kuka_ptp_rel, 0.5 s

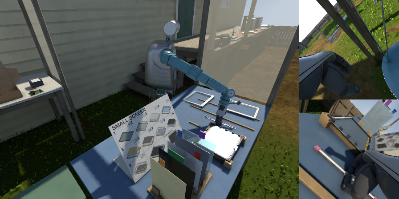R joints 85 51 -116 54 76 -83 135, 459 -577 845, -1 0 -100, -55 -83 0, 0, tips 18 35 105, 19 55 107, 7 43 72. L joints -32 33 -38 81 -88 -22 117, 90 255 566, 0 0 -100, -98 21 0, 40, tips 15 -19 125, 21 -75 125, 4 -75 126. Torso joints 332. Base. Camera 113 -1483 1552, -14 85 -50, 99 14 -4

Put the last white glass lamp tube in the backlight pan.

R: PTP_REL {A1 4.18, A2 3.19, A3 0.53, A4 5.25, A5 -1.57, A6 -3.63, A7 -0.14}
R: GRIP(0.2)
R: SET_thumb({thumb_x 0.5, thumb_y 1.0, thumb_z -0.2})
R: SET_index({index_x 0.4, index_y -2.4, index_z -0.4})
R: SET_middle({middle_x 0.1, middle_y 0.2, middle_z -5.0})
L: PTP_REL {A1 0.01, A2 0.00, A3 -0.03, A4 -0.04, A5 -0.09, A6 -0.03, A7 0.11}
L: GRIP(40.8)
